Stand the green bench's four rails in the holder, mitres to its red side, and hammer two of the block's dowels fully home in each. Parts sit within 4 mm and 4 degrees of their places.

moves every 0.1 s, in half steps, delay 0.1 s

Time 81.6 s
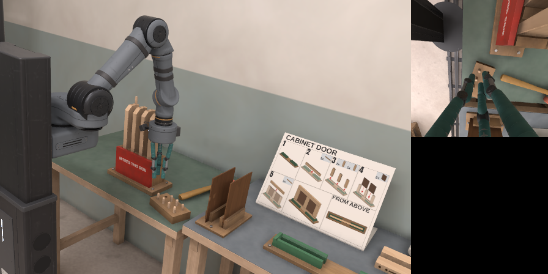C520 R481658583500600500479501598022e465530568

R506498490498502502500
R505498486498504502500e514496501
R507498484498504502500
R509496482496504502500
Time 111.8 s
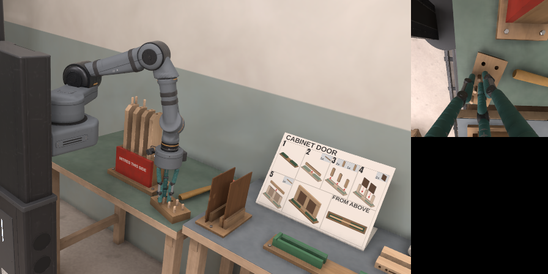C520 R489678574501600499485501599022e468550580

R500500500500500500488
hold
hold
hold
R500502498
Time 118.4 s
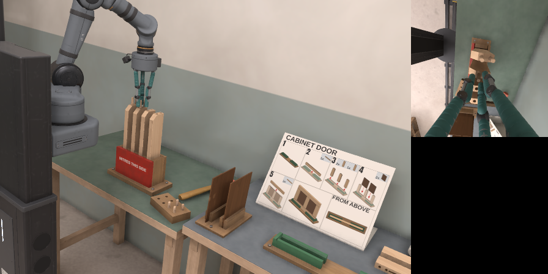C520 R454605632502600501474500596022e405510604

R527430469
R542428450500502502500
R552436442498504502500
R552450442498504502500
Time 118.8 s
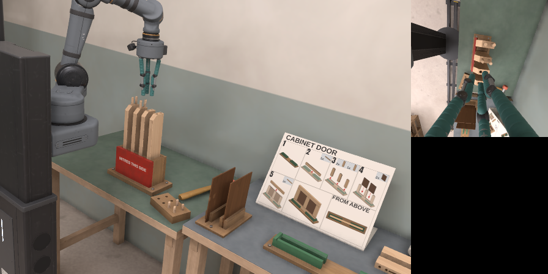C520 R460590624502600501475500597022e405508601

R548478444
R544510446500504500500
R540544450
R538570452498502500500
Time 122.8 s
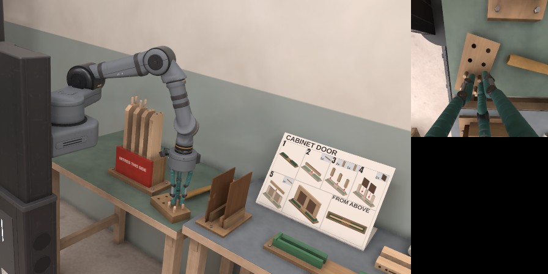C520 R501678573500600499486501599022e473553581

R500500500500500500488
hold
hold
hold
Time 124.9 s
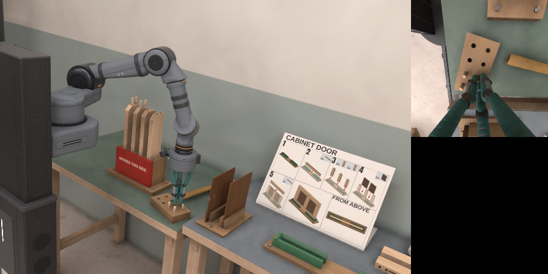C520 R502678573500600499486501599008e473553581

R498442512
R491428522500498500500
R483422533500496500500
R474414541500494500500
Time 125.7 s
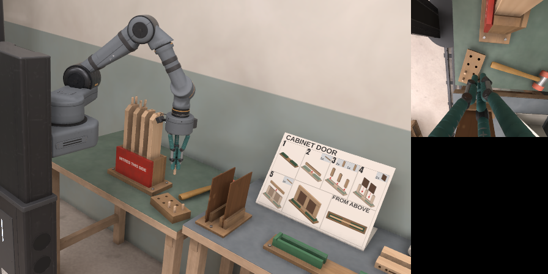C520 R495646586502600499480501598008e454529591

R466408549500492502500
R466408549500492502500
R466410549502494502500
R468408549502494502500
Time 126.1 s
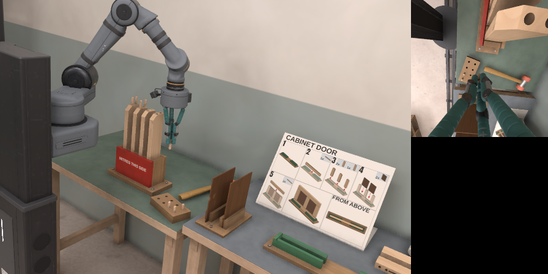C520 R487626597502600499475501597008e438518597

R468408547500492504500
R468408549500492502500
R468414551500494502500
R462432558500492502500
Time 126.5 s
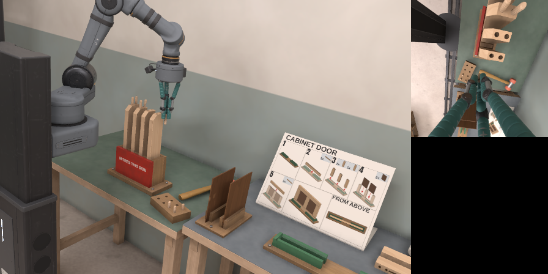C520 R480605608502600500470501595008e424511600

R457456566500490502500
R453484574500490502500
R451504576502490500500
R462512560502492500500
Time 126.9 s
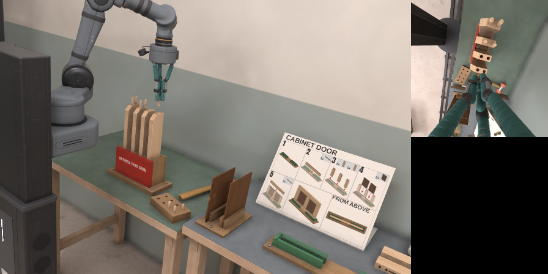C520 R470595622501600500463501593008e415510603

R475508537502494500500
R491504516
hold
R500500500
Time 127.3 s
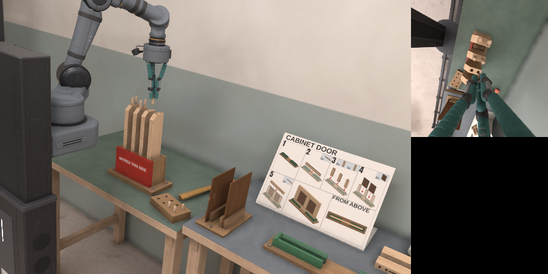C520 R464597631502600501459500591008e412510605

hold
hold
R500502500
R500506500
R502510498
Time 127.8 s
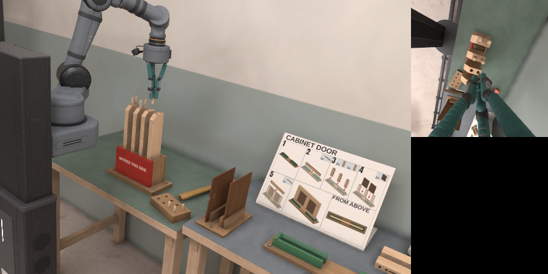C520 R464597631502600501459500591008e412510605

R502514496500498500500
R502518496
R502518496500498502500
R500518498
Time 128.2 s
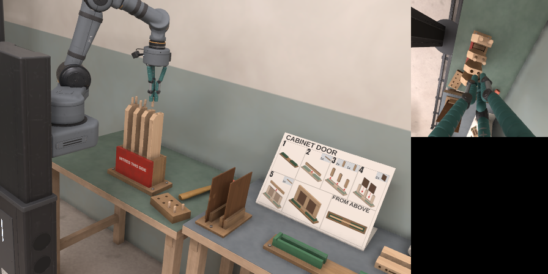C520 R465600631501600501458500591008e413510605

R500516498
R500514498
R500514500
R500510500
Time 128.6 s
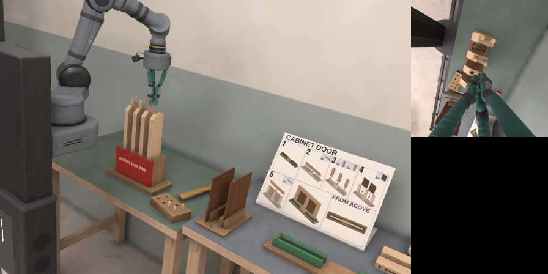C520 R465603630500600501458499591008e414511605

R500508500
hold
hold
R502510500500500500514
R504514500
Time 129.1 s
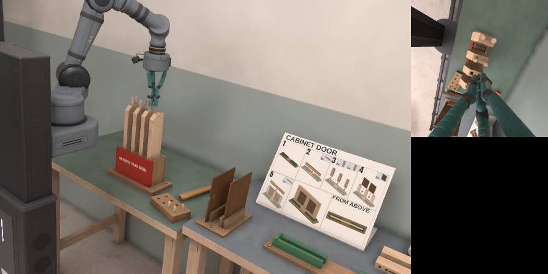C520 R465604630501600501458499591008e415511606

R506516502
R508506502
R510480498
R514458495500502500500
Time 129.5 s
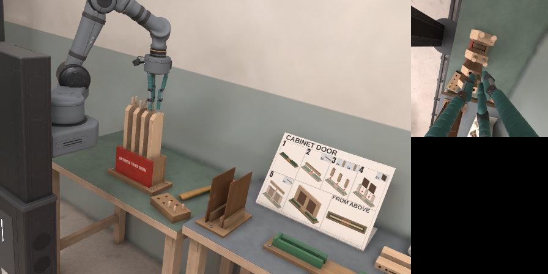C520 R466607630501600501458499591022e416512606

R538452490500508500500
R563460481498512500500
R571484471498512500500
R563510461500512500500
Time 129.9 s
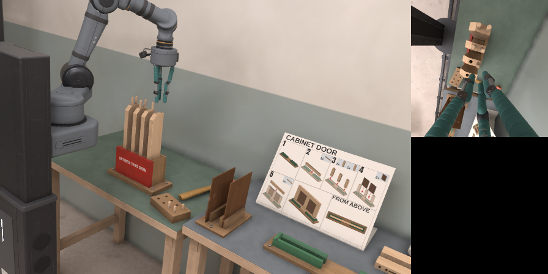C520 R474597628501600500462500593022e420511605

R540542450500510500500
R522566443500508500500e522512491
R516578439500506500500
R514582439500506498500
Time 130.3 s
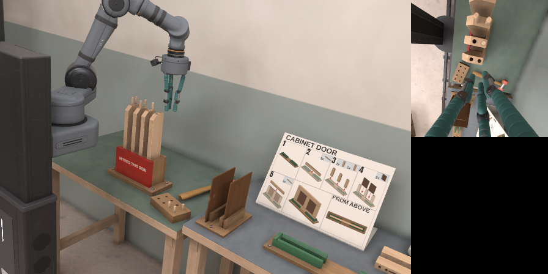C520 R484605618500600500470500595022e429514604

R513584437500506498500
R513584437500506498500
R514580439500506498500
R514580439498506500500
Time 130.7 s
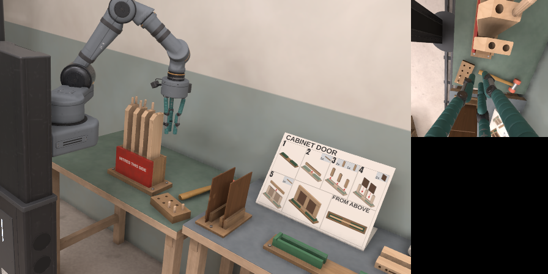C520 R487624604500600500474500597022e437518600

R514582439498506500500
R514582439500506498500
R514580439500506498500
R512580439498506498500
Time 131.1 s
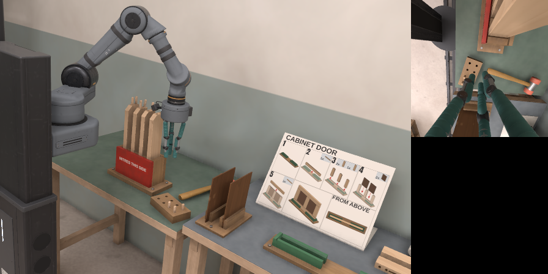C520 R490642590500600500478500598022e450525593

R514582439498506498500e544558460
R514580439500506498500
R512576441500504498500
R512570447498504500500
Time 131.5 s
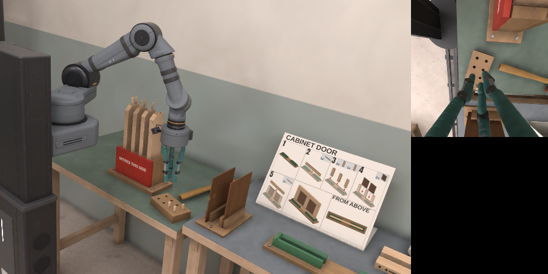C520 R492660577500600500483500598022e461537584

R510552462498504500500
R507532476
R502514488
R500502498500500498500
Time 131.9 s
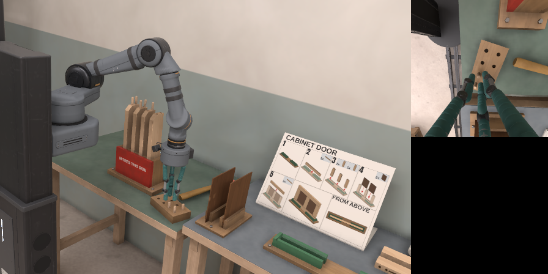C520 R494672568500600499485501599022e468547577

hold
hold
hold
R500502500
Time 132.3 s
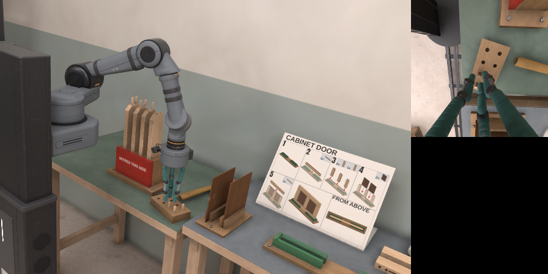C520 R494673568501600499485501599022e468547577

R500506500
R502508500500498500500
R502510502
R500510502
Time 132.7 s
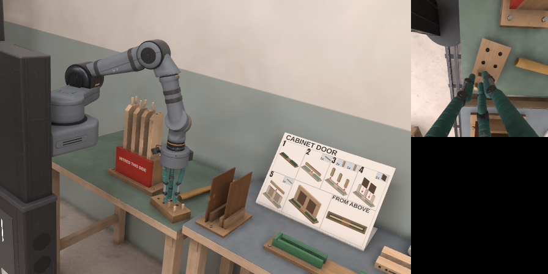C520 R494674568501600499484501599022e468548577

R500510500
R500512500
R500512500
R500510500
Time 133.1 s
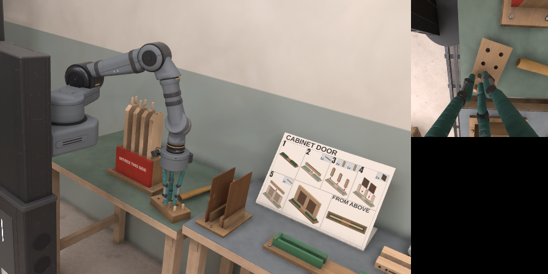C520 R494677568500600499484501599022e469550576

R500508500
R500506500
hold
hold
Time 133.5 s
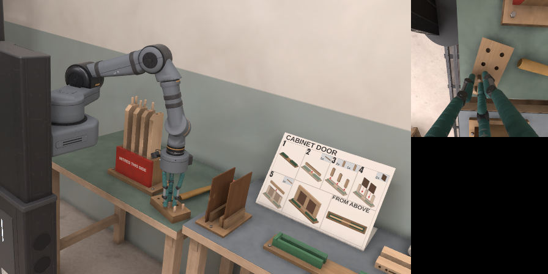C520 R495678568501600499484501599022e470551576

R500500500500500500488
hold
R500502500
hold
hold
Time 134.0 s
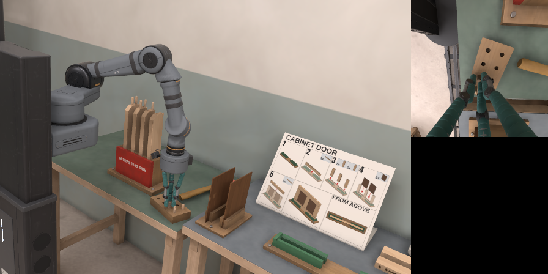C520 R495678568501600499484501599011e470552576

hold
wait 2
R500502500500500500490
hold
hold
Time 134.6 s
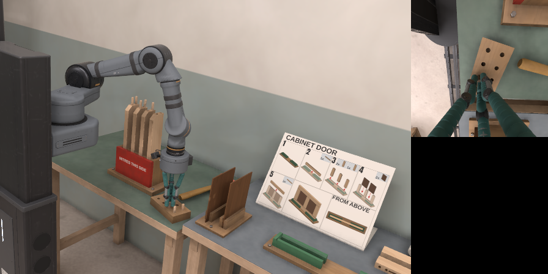C520 R495678568501600499484501599010e470552576

hold
hold
hold
hold
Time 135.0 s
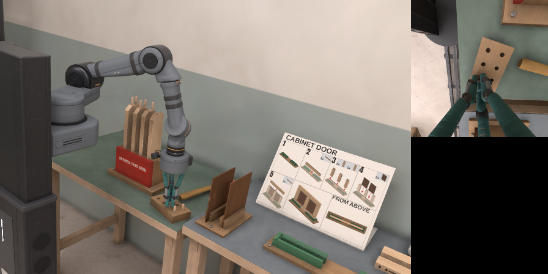C520 R495679568501600499484501599008e470552576

hold
R500492500
R500482502
R498464504
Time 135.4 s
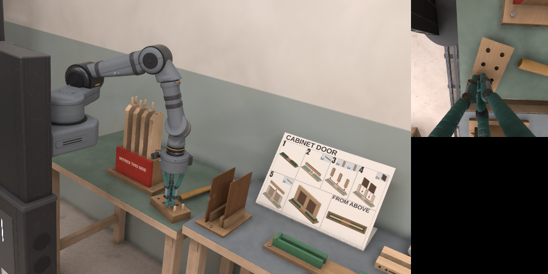C520 R495678568501600499484501599008e470551576

R498448508
R491436514500498500500
R481428521500496502500
R471422529500496502500
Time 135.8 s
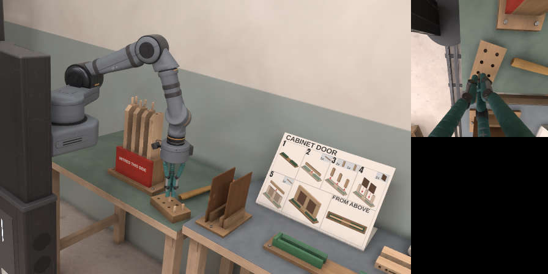C520 R494667570501600499484501599008e465543579

R463418536500494502500
R460416540500494502500
R458414540500494502500
R458414540500494502500
